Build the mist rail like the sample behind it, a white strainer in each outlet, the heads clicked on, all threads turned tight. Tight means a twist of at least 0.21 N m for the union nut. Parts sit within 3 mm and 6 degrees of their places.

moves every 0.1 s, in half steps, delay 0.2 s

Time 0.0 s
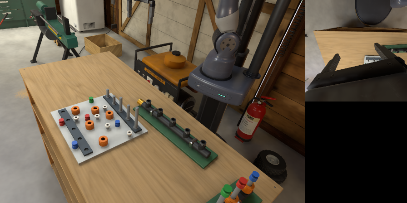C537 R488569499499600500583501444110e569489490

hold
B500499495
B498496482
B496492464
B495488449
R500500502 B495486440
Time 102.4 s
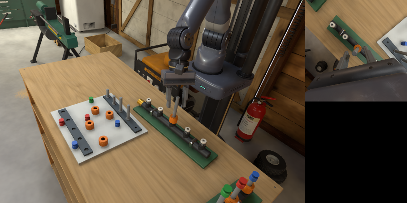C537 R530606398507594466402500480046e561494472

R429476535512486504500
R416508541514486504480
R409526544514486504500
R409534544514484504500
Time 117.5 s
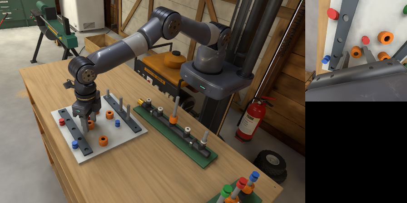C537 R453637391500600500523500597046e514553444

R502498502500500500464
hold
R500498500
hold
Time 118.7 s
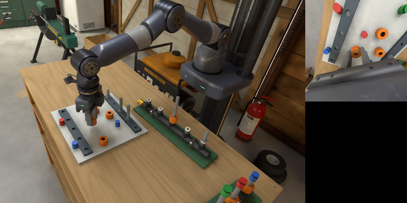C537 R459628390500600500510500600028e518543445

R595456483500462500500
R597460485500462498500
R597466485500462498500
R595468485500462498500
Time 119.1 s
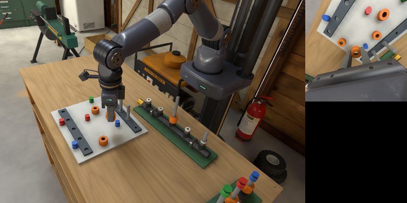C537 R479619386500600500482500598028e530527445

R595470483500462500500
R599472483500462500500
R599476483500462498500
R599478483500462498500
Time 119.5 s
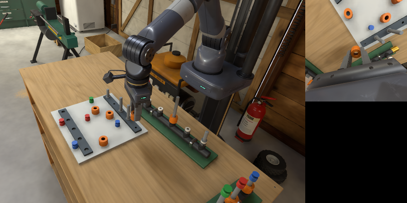C537 R500612382500600500454500589028e542517446

R599480483500462500500
R599480483500462500500
R599482483500462498500
R599488485500462498500
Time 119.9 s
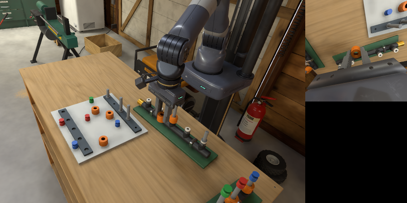C537 R522608378499600500431499572028e554511446

R601492484498462500500
R599496483498464500500
R585502487500470498500
R564510491500478498500
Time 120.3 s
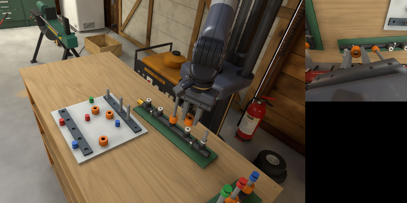C537 R544607374499600500413500550028e564508446

R539510495
R523508497500496500500
hold
hold
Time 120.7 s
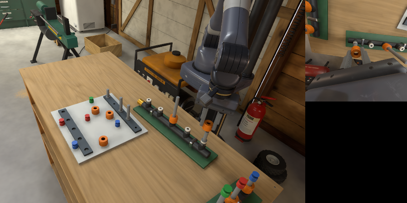C537 R554609372500600500408500540028e568508444

hold
hold
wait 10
R498508502
R496520501
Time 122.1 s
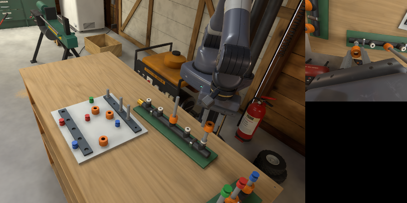C537 R554609372500600500408500540028e568509444

R498528502
R499532504
R499528504
R500518502
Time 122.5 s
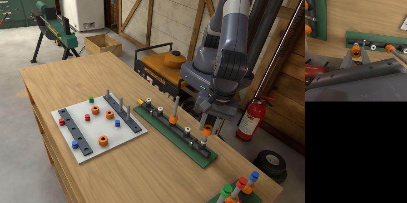C537 R553615372500600500408500540028e568511441

R500508502
R502506502
hold
R500506502
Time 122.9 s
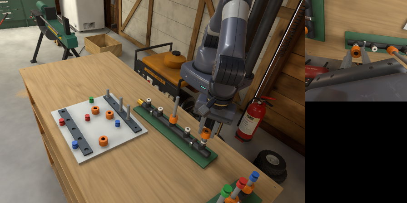C537 R553617372500600500408500540028e567511441

hold
hold
hold
hold
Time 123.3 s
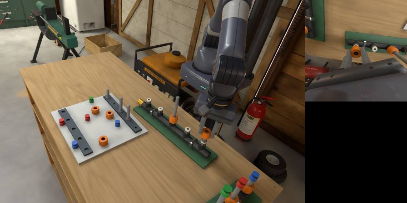C537 R553617372500600500408500540028e567511441

hold
R500500502
R500494502
R500492502
R500496502
R500504502
R500510502
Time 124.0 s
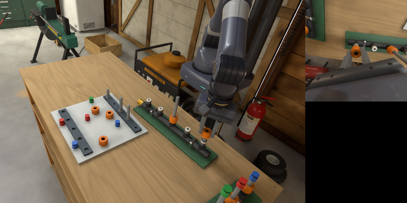C537 R553616372500600500408500540028e568511441

R499508504
hold
hold
hold
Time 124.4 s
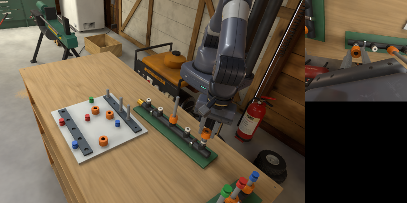C537 R553617372500600500408500540028e567511441

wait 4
R500500502
R500494502
hold
hold
R499504504
R499510504
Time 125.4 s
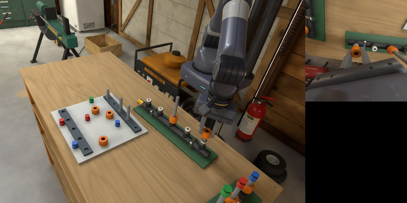C537 R553616372500600500408500540028e568511441

hold
hold
hold
hold
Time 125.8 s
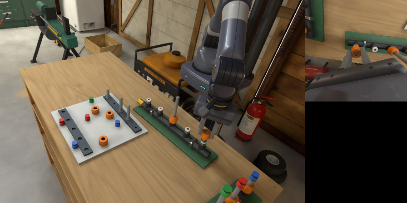C537 R553618372500600500408500540028e567512440

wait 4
R500516502
R502532502
R502530502
R500516502
R500510502
R500510502
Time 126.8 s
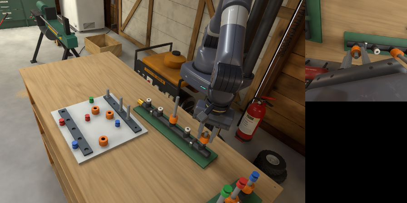C537 R554623372500600500408500540028e567514438

hold
hold
R500502502500544500500
R500500502500588500500
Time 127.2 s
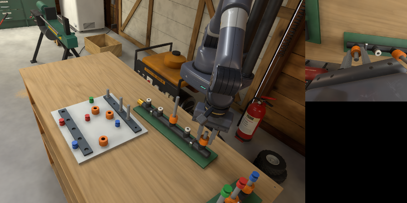C537 R554625372500600500408500540028e567515437

R500500502500604500500
R500500502500606502500
R500500502500604502500
R500500502500604502500
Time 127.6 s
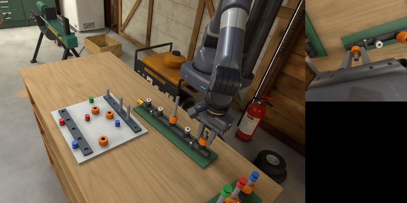C537 R554625372500600500448500585028e567515437

R500500502500606502500
R500500502500604502500
R500500502502604502500
R500500502502604502500
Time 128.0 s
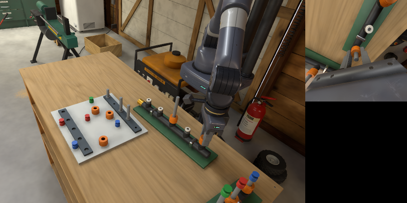C537 R554625372500600500523500597028e567514438

R500500502502604502500
R500500502500604500500
R500500502500606500500
R500500502502604500500
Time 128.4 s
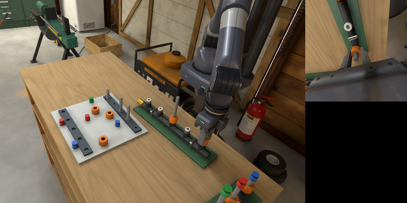C537 R554625372500600500585500553028e567514438

R500500502502604500500
R500500502500604502500
R500500502500604502500
R500500502502604500500
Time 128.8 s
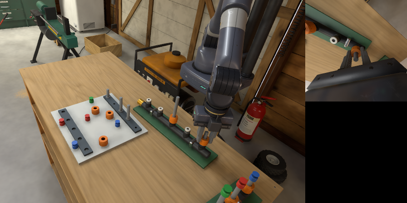C537 R554625372500600500597500477028e567515437

R500500502502604500500
R500500502502604502500
R500500502502604502500
R500500502502606502500
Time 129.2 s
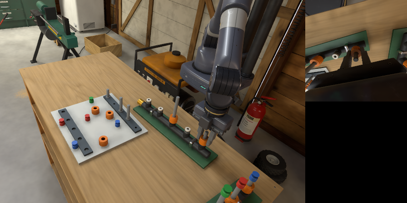C537 R554625372500600500553500415028e567515437

R500500502502606502500
R500500502502604500500
R500500502502604500500
R500500502502604500500
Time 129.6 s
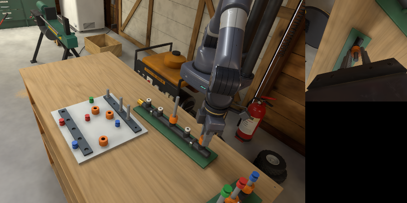C537 R554625372500600500478500403028e567515437

R500500502502604500500
R500500502502604500500
R500500502502606500500
R500500502502598500500
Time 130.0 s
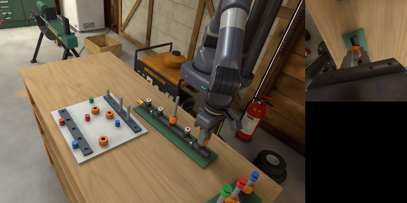C537 R554625372500600499416500446028e567514438

R500500502502560500500
hold
hold
hold
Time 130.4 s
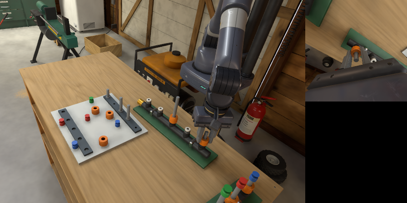C537 R554625372500600499400500499028e567515437

R500500502500500500510
R500500502500500500509
hold
hold
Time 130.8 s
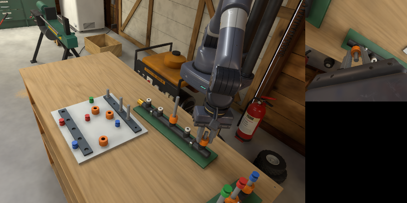C537 R554625372500600499400500500037e567515437

R500498502500476500500
R500498502500432498500
R500498502500400498500
R499498504500388500500
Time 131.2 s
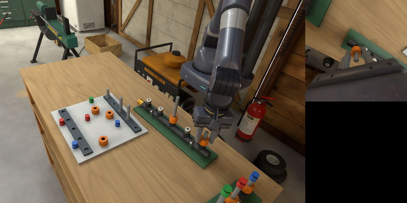C537 R554625372500600500401500486037e567515437

R501498504500388500500
R502496502500390500500
R500496502500388500500
R500498502500390498500
